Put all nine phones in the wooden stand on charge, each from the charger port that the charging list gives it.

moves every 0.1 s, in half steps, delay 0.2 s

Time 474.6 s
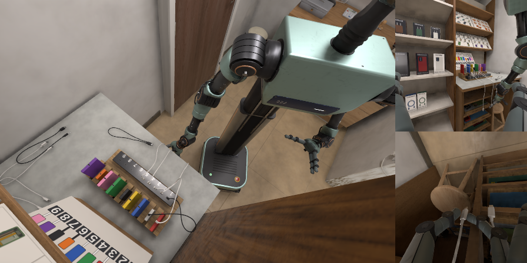C564 R487800347451586489563527427051t500491645i512604628m488514646e535676378 L647701322412480457455505589126t500596632i512397628m488397628e706649393

Rt500501500m500489497
Rt500503499m500487496
Rt500507498m500486495
Rt500511495m500486494
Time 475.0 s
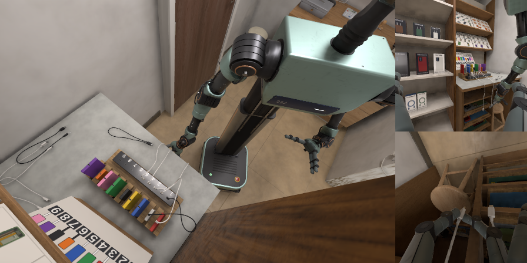C564 R487800347451586489563527427049t500489646i512604628m488507645e535676378 L647701322412480457455505589126t500596632i512397628m488397628e706649393

Rt500515492m500487493
Rt500515492m500488493
hold
hold
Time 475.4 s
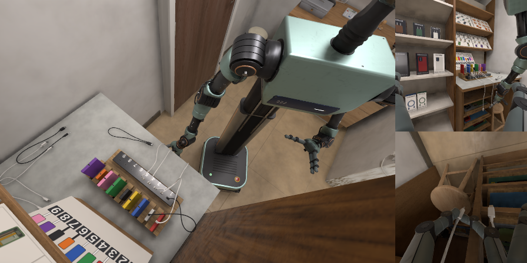C564 R487800347451586489563527427047t500490646i512604628m488504645e535676378 L647701322412480457455505589126t500596632i512397628m488397628e706649393

Rt500500501m500492495
Rt500502500m500488493
Rt500505498
Rt500510495
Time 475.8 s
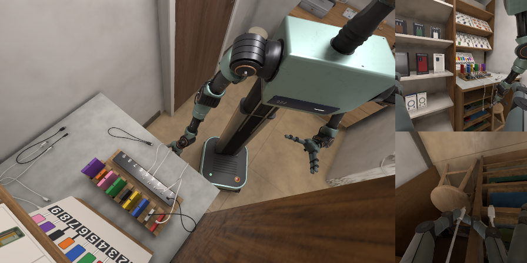C564 R487800347451586489563527427046t500491645i512604628m488506645e535676378 L647701322412480457455505589126t500596632i512397628m488397628e706649393

Rt500511494m500489494
Rt500512493
Rt500513493m500488493
hold
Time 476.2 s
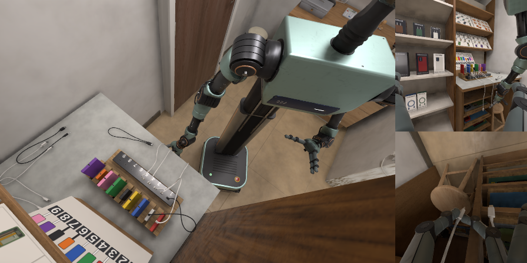C564 R487800347451586489563527427047t500490646i512604628m488505644e535676378 L647701322412480457455505589126t500596632i512397628m488397628e706649393

hold
R502488509500502500500
R504476517498506501500
R507462533494518499500
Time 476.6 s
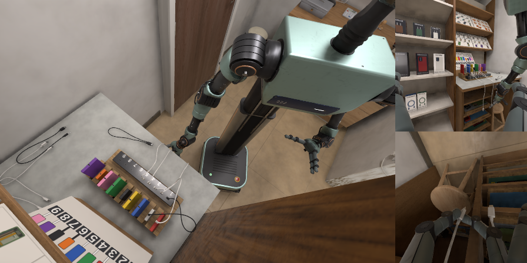C564 R487800347451586489563527427046t500492644i512604628m488506644e535676378 L647701322412480457455505589126t500596632i512397628m488397628e706649393

R509450545490532498500
R512444552485546494500
R516442554482556491500
R518442550483562488500
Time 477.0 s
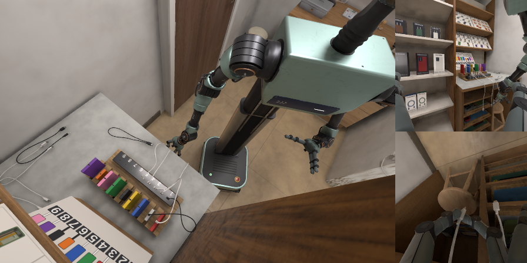C564 R489792354450586493552524418046t500492644i512604628m488506644e535672392 L647701322412480457455505589126t500596632i512397628m488397628e706649393

R520444546483564488500
R522448539484564490500
R521446535485564492500
R521446529486564493500
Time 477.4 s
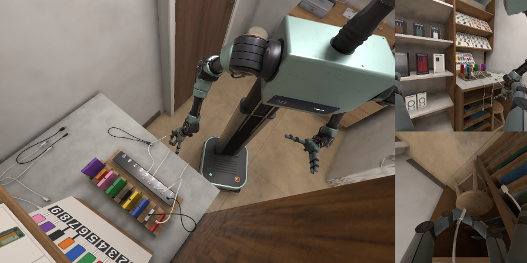C564 R492781364455589501518511402046t500492644i512604628m488506644e532662407 L647701322412480457455505589126t500596632i512397628m488397628e706649393

R520446525486564493500
R515444518489564496500
R509442514490566500500
R502442506490566503500
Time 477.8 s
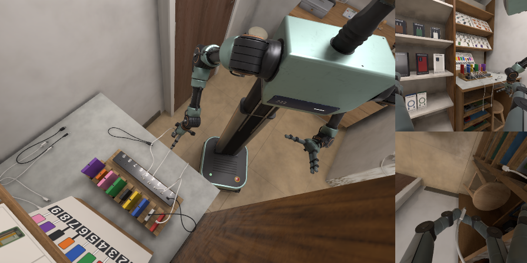C564 R497769372463592511470500405046t500492644i512604628m488506644e527653415 L647701322412480457455505589126t500596632i512397628m488397628e706649393

R494440499489566509500
R485440492489562515500
R476438484487562519500
R468440474485562523500
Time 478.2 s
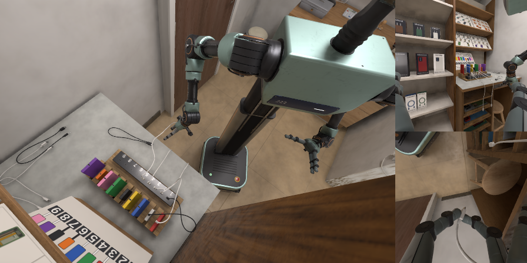C564 R499755374470593520425490435046t500492644i512604628m488507644e517644418 L647701322412480457455505589126t500596632i512397628m488397628e706649393

R461444465483558527500
R452446452480554529500
R446446441477552532500
R442448434476548530500
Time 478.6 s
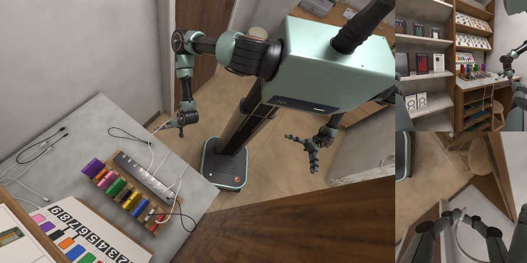C564 R492742369465590524407470476046t500492644i512604628m488507644e503636414 L647701322412480457455505589126t500596632i512397628m488397628e706649393

R440452428475540529500
R442458424475534523500
R445460421477528519500
R447462417477524514500
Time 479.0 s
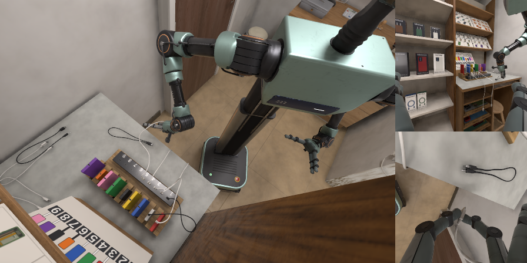C564 R481732358455586523413452512046t500492644i512604628m488507644e490632403 L647701322412480457455505589126t500596632i512397628m488397628e706649393

R451466419479522509500
R451464413481522505500
R453464412482520500500
R459464410480522491500
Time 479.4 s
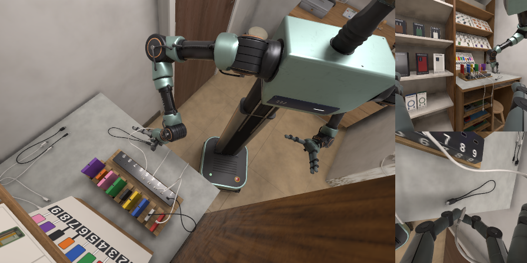C564 R467723338448584518426446541046t500492644i512604628m488507644e482629391 L647701322412480457455505589126t500596632i512397628m488397628e706649393

R467464410477526482500
R479462406475532474500
R494464409472538466500
R508462410470540460500
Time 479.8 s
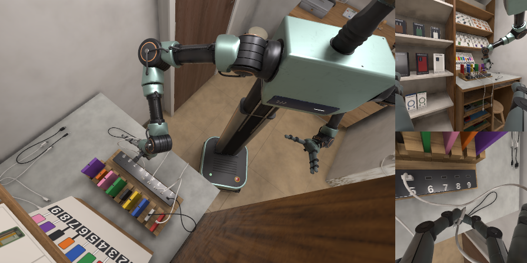C564 R458715318457589514433458561046t500492644i512604628m488507644e477627380 L647701322412480457455505589126t500596632i512397628m488397628e706649393

R518460415471540456500
R524458420471540456500
R526454421470540455500
R523448421471536456500
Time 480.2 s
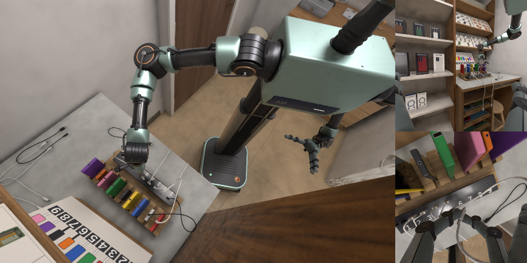C564 R459707298487599502448491585046t500492644i512604628m488507644e476627372 L647701321412480457455505589126t500596632i512397628m488397628e706649393

R519444419473534455500
R512444417473534455500
R505450415474530456500
R499480420480522467500
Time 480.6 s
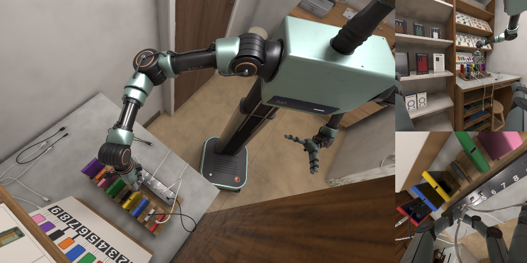C564 R464696280518596481476524594046t500492644i512604628m488507644e476629367 L647701321412480457455505589126t500596632i512397628m488397628e706649393

R501512432486514477500
R505534456494506487500
R506538482498500494500
R506524498
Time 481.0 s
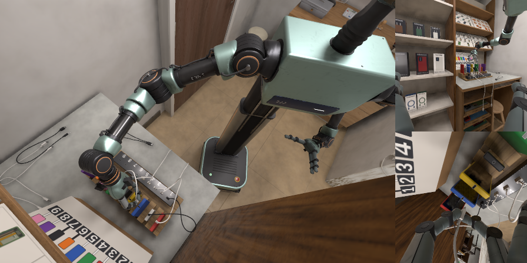C564 R465691264536586463500540592046t500492644i512604628m488507644e481640355 L647701322412480457455505589126t500596632i512397628m488397628e706649393

R503506503
hold
hold
hold
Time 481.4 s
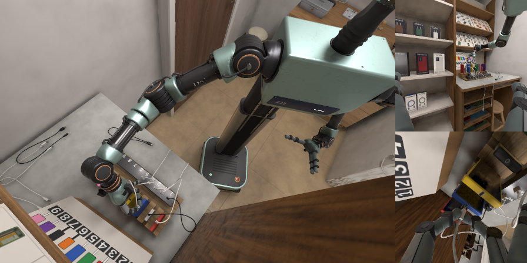C564 R466697260540583461503541591046t500492644i512604628m488507644e484644350 L647701321412480457455505589126t500596632i512397628m488397628e706649393

hold
hold
R501496502
hold
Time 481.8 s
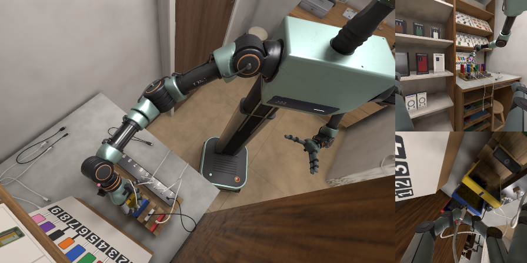C564 R465697260540583461503541591046t500492644i512604628m488507644e484644350 L647701321412480457455505589126t500596632i512397628m488397628e706649393

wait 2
R501498502502498499500
R500498500505496496500
R500498500505494496500
R502500499506492498500
R500500500506492498500
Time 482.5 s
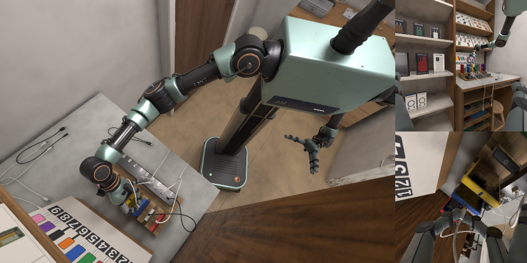C564 R465697260541583462502541591046t500492644i512604628m488507644e485644348 L647701321412480457455505589126t500596632i512397628m488397628e706649393

R502500499505494496500
hold
R501502502
R503506503
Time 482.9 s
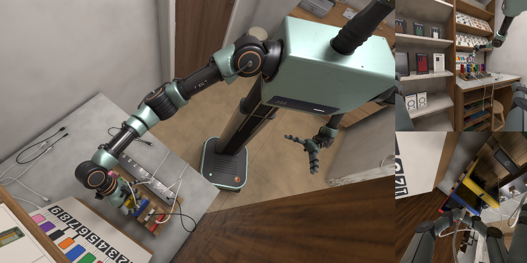C564 R465698260546583468498537593046t500492644i512604628m488507644e486644342 L647701321412480457455505589126t500596632i512397628m488397628e706649393

R501506502
R501506502
R503508500
R503510500
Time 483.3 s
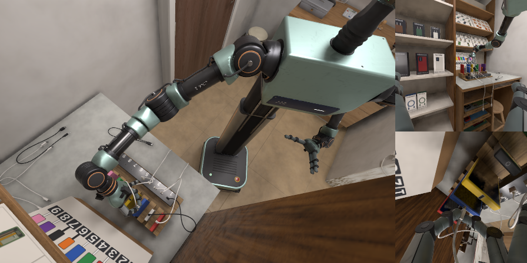C564 R465699260546583469498536593046t500492644i512604628m488507644e486644341 L647701321412480457455505589126t500596632i512397628m488397628e706649393

R501510502
R501512502
R501514502
R501514502t500501501
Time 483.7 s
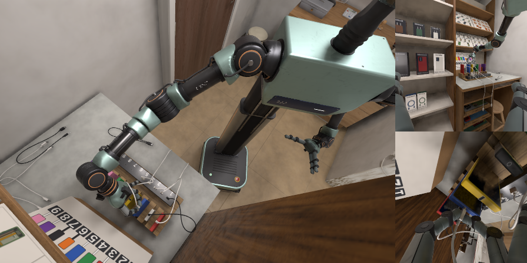C564 R465700260546583468498537593046t500492644i512604628m488506643e487645341 L647701322412480457455505589126t500596632i512397628m488397628e706649393

R501514502t500504500
R500512503t500508497
R498510501501500502500t500514493
Rt500515493
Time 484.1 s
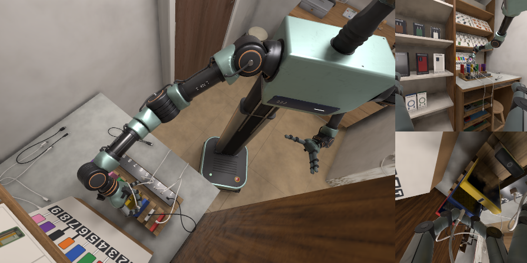C564 R466701260546583468498537593048t500489646i512604628m488504642e487645340 L647701322412480457455505589126t500596632i512397628m488397628e706649393

R502508499t500517492
R500504500
R498500501
hold
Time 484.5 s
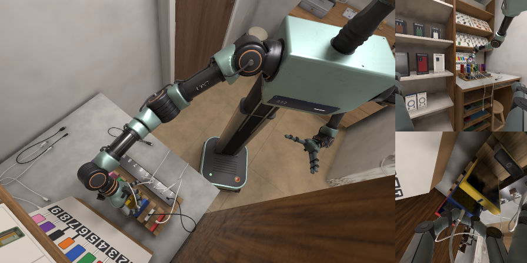C564 R466701260546583469497537593047t500490645i512604628m488505643e487645340 L647701322412480457455505589126t500596632i512397628m488397628e706649393

R501500502
hold
hold
Rt500494500m500510500
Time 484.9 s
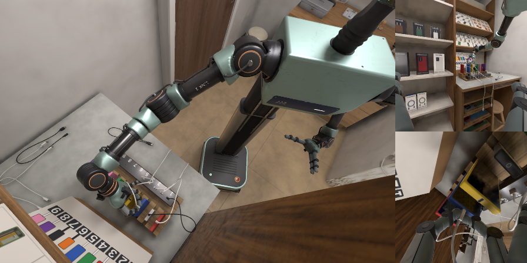C564 R465701260546583469498536593046t500492645i512604628m488506643e487645341 L647701321412480457455505589126t500596632i512397628m488397628e706649393

Rt500491500m500508499
Rt500489500m500508499
Rt500494500m500511500
Rt500502500m500511503
Rt500505501m500508504
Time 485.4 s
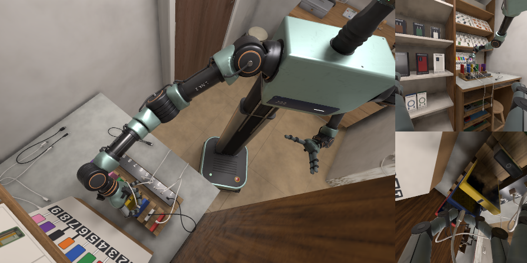C564 R465701260546583469498536593057t500484645i512604628m488513642e487645341 L647701321412480457455505589126t500596632i512397628m488397628e706649393

Rm500506504
Rt500503500m500506504
Rm500508504
Rm500511504
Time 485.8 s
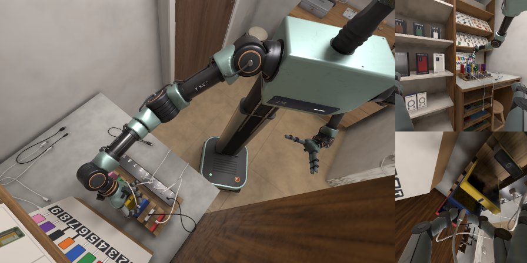C564 R465701260546583469497536593058t500486646i512604628m488518644e487645341 L647701321412480457455505589126t500596632i512397628m488397628e706649393

Rm500514504
Rm500517504
R501504502m500519503
R498498504m500520503
R492490506m500520503
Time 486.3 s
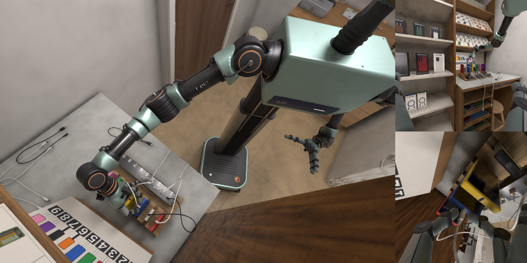C564 R465700260546583469498536593057t500487645i512604628m488520645e487645341 L647701321412480457455505589126t500596632i512397628m488397628e706649393

R489482509
R486474509m500503501
R486468509m500489499
R487464506m500486499
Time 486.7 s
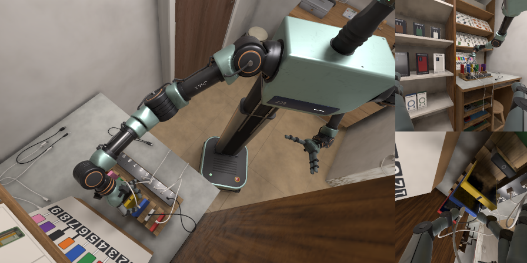C564 R463697261546583469498536593067t500487645i512604628m488539648e486644341 L647701321412480457455505589126t500596632i512397628m488397628e706649393

R483462498m500489499
R478460492m500494499
R477460491
R477460491
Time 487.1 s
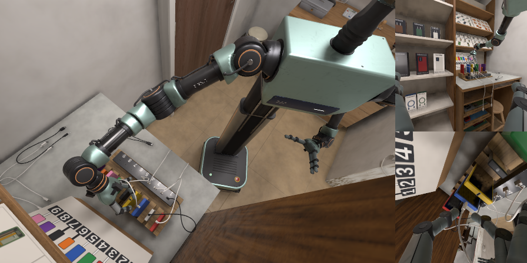C564 R460691261545583469498536593060t500488645i512604628m488526647e484640341 L647701321412480457455505589126t500596632i512397628m488397628e706649393

R475454489m500499500
R476452486
R476450484
R477452485
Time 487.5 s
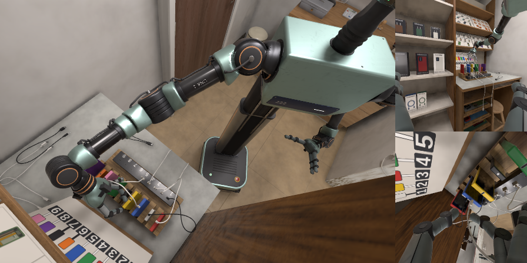C564 R453681259546583469498536593059t500487645i512604628m488523647e483635334 L647701321412480457455505589126t500596632i512397628m488397628e706649393

R481450493
R482448500
R483450504
R487456503
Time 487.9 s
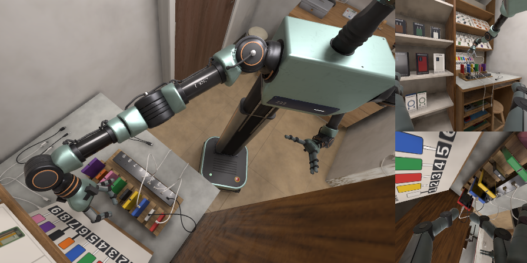C564 R448671256546583469498536593059t500487645i512604628m488523647e483626325 L647701321412480457455505589126t500596632i512397628m488397628e706649393

R493474504
R500490503
hold
hold
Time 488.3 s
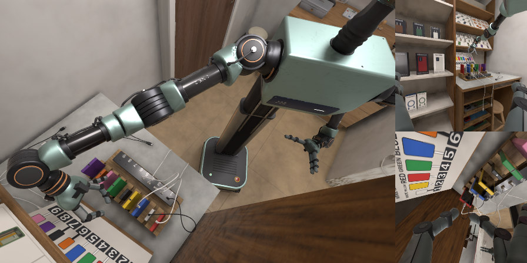C564 R446664256546583469498536593059t500487645i512604628m488523647e482619322 L647701321412480457455505589126t500596632i512397628m488397628e706649393

hold
hold
hold
hold
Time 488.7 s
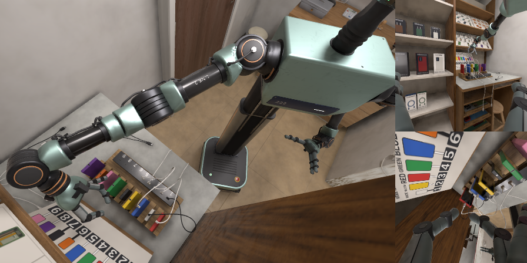C564 R445664256546583469498536593059t500487645i512604628m488523647e482619322 L647701321412480457455505589126t500596632i512397628m488397628e706649393

hold
hold
hold
hold
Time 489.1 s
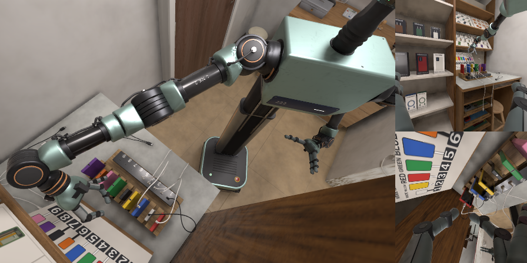C564 R445664256546583469498536593059t500487645i512604628m488523647e482619322 L647701321412480457455505589126t500596632i512397628m488397628e706649393

hold
hold
hold
hold
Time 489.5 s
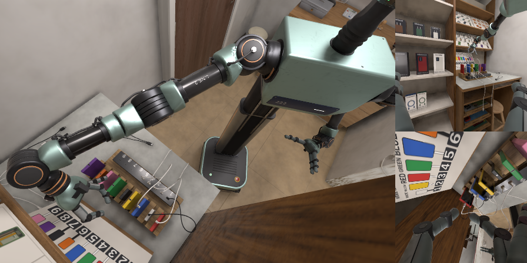C564 R445664256546583469498536593059t500487645i512604628m488523647e482619322 L647701321412480457455505589126t500596632i512397628m488397628e706649393

hold
hold
R497504518500498503500
R489514537501496504500
R486536558505490512500
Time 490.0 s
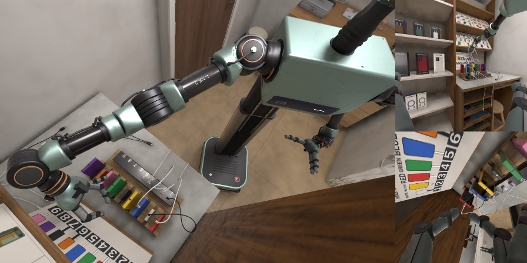C564 R445664256546583469498536593059t500487645i512604628m488523647e482619322 L647701321412480457455505589126t500596632i512397628m488397628e706649393

R485556570510484518500
R492568575514476520500
R498570572515472518500
R500574572518470519500
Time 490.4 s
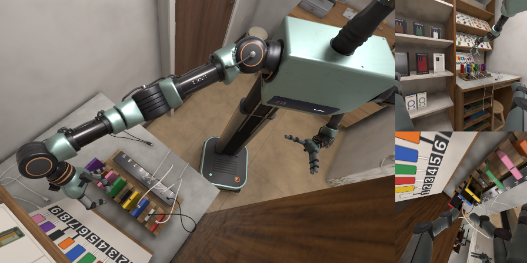C564 R442672267540588476488532594059t500487645i512604628m488523647e480626332 L647701321412480457455505589126t500596632i512397628m488397628e706649393

R503572573518468516500
R506568576520468512500
R507566580522468511500
R510560580523468509500
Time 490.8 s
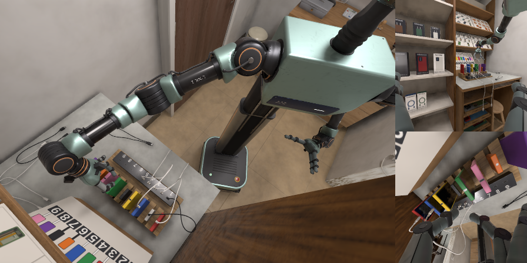C564 R442688283531595495463517592059t500487645i512604628m488523647e480633342 L647701321412480457455505589126t500596632i512397628m488397628e706649393

R511556585525468505500
R513554588525466502500
R516550588525468502500
R517546592527468498500
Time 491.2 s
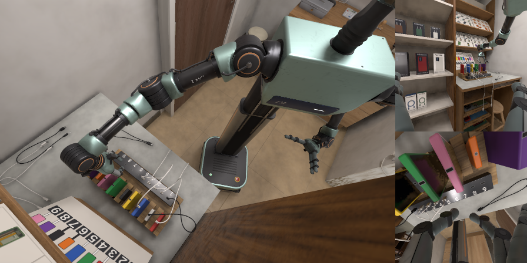C564 R443702302524595519441498581059t500487645i512604628m488523647e481639350 L647701321412480457455505589126t500596632i512397628m488397628e706649393

R517540592527470495500
R520536596527470495500
R521532597528470493500
R522530596528470490500
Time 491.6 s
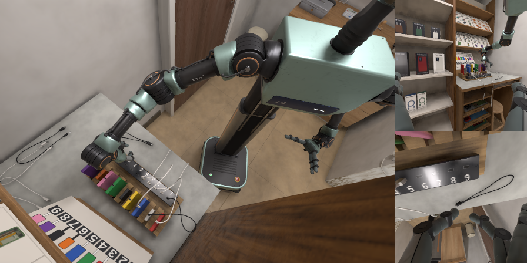C564 R446713322517589543424485563059t500487645i512604628m488523647e483643359 L647701321412480457455505589126t500596632i512397628m488397628e706649393

R525528599529470489500
R525524599528470487500
R527522598527468485500
R528522596526468484500
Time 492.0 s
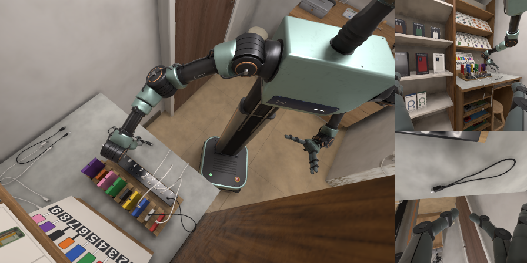C564 R451720344510577563410480539059t500487645i512604628m488523647e485645369 L647701321412480457455505589126t500596632i512397628m488397628e706649393

R531524597525468480500
R535526598524466475500
R537528594521464472500
R543536592518460469500
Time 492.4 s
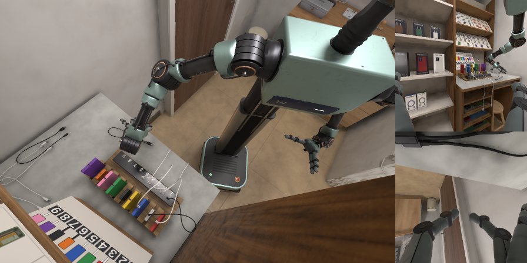C564 R455724363503564577402485516059t500487645i512604628m488523647e489647379 L647701322412480457455505589126t500596632i512397628m488397628e706649393

R545540582515460464500
R551550574511456460500
R557558562504454458500
R564566546499454454500
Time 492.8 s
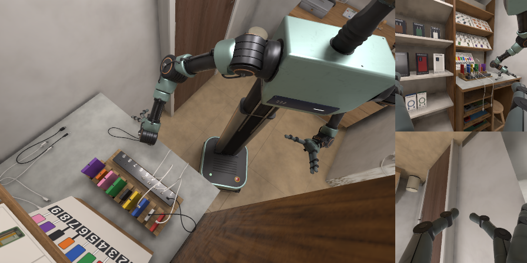C564 R465733386491551585402512483059t500487645i512604628m488523647e496651390 L647701322412480457455505589126t500596632i512397628m488397628e706649393

R564570527494454455500
R567574509490452456500
R568574491487452459500
R571572472485452460500
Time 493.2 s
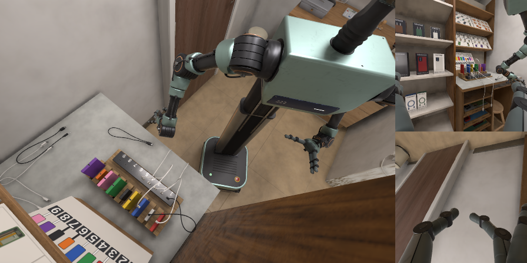C564 R476745396481555581420538455059t500487645i512604628m488523647e509656400 L647701322412480457455505589126t500596632i512397628m488397628e706649393

R569568461483454464500
R564562449482456468500
R564556442480456473500
R564550434480458475500
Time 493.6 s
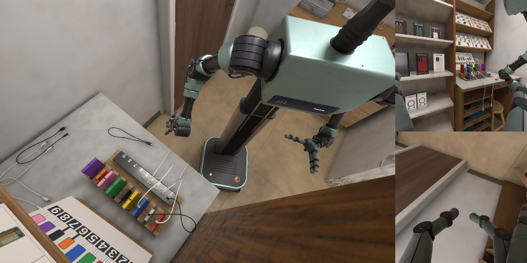C564 R493764392472572564460552425059t500487645i512604628m488523647e524662403 L647701322412480457455505589126t500596632i512397628m488397628e706649393

R563544429481458480500
R561538423482460481500
R558532423482462484500
R557528421481464487500
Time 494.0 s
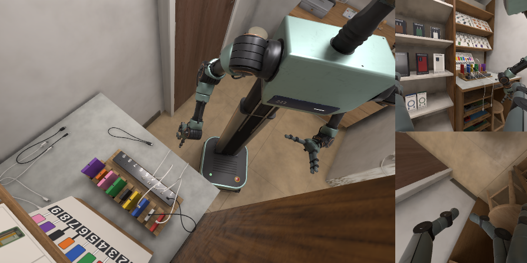C564 R506775377469585543496544410059t500487645i512604628m488523647e537666403 L647701322412480457455505589126t500596632i512397628m488397628e706649393

R554522424483466488500
R543514439485472492500
R530508457489482496500
R515504477495490497500
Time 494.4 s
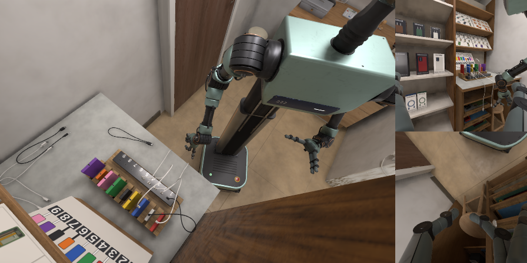C564 R519782360469592523526531409059t500487645i512604628m488523647e547670399 L647701322412480457455505589126t500596632i512397628m488397628e706649393

hold
hold
hold
hold
